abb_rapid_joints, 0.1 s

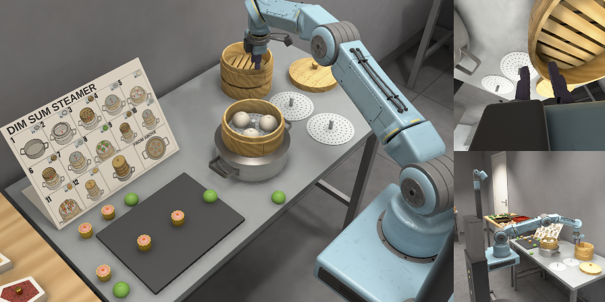R joints 20 68 9 40 -33 85 -98, 740 -210 147, 1 0 -100, 86 -50 0, 28. Torso joints 535. Base. Camera -119 817 1085, 49 -51 -70, -72 -70 1
MoveAbsJ [19.8,68.3,8.8,39.9,-33.3,85.5,-98.4], vmax, fine, tool0;
g_MoveTo 27.7;
Set_torso [535.2];
Set_base [0.0,0.0,0.0];

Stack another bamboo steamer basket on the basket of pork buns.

MoveAbsJ [19.7,68.9,8.9,40.6,-32.9,83.7,-97.4], vmax, fine, tool0;
Set_base [0.0,0.2,0.0];
